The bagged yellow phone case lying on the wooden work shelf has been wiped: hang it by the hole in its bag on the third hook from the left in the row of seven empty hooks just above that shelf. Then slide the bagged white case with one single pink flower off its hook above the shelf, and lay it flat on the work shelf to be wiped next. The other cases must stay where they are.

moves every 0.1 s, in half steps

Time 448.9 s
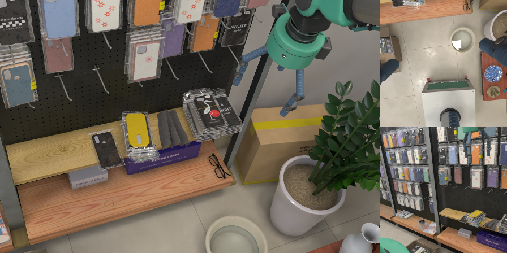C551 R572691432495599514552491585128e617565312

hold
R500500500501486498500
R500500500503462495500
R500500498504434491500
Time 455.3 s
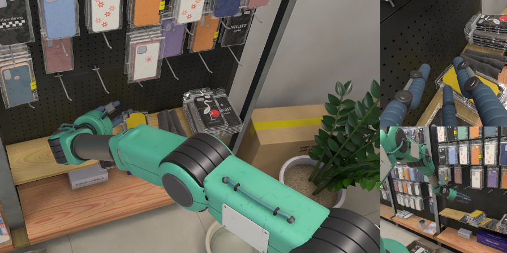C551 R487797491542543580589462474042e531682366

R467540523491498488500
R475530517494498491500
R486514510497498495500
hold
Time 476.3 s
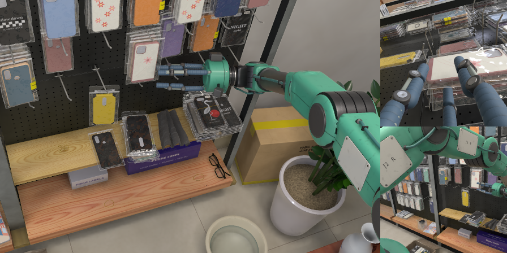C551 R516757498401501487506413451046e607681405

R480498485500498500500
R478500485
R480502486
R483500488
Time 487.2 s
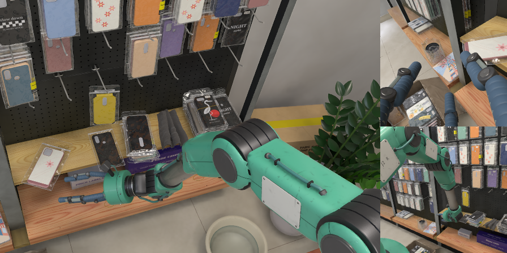C551 R456830433409542504485458589070e556687383

R516466465
R508482482
hold
R500498500
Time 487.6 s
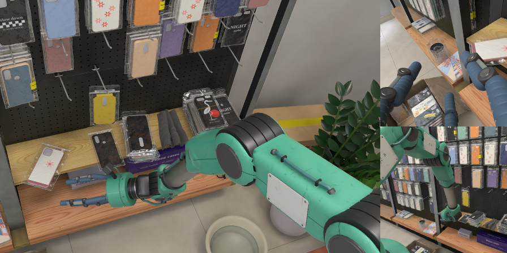C551 R457827429409542503484458589070e557681381

hold
hold
hold
hold
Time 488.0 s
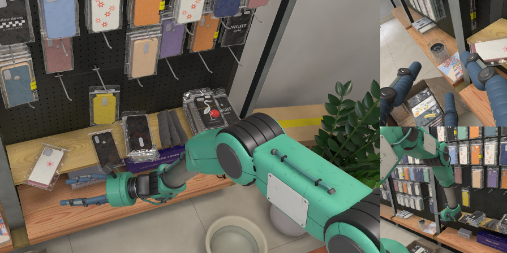C551 R457826429409542503484458589070e557681381

hold
hold
hold
hold
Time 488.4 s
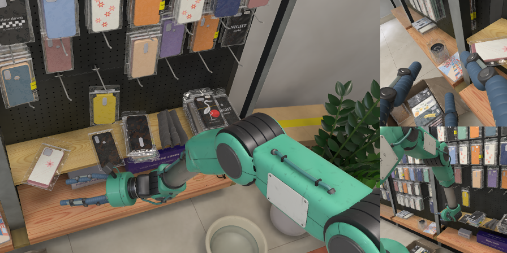C551 R457826429409542503484458589070e557681381

done
